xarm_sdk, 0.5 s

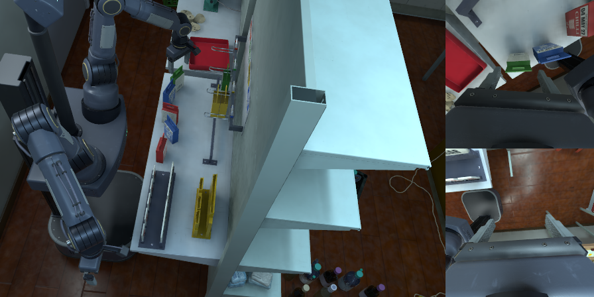R 226 -547 223, 0 0 -100, 0 -100 0, 110. L 356 340 153, 0 0 -100, -64 -77 0, 80. Base. Camera 459 -895 1436, 7 55 -83, 99 7 13
right.set_servo_cartesian([225.7, -547.4, 223.0, 179.9, 0.2, 0.0])
right.set_gripper_position(850)
left.set_servo_cartesian([356.2, 340.5, 153.3, 179.8, -0.1, -39.7])
left.set_gripper_position(616)
base.move(0.0, 0.0, 0.0)

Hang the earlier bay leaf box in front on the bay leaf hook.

right.set_servo_cartesian([225.6, -547.8, 222.9, 179.9, 0.2, 0.0])
left.set_servo_cartesian([353.3, 347.3, 149.5, 180.0, -0.2, -41.0])
base.move(0.0, 0.2, 0.0)
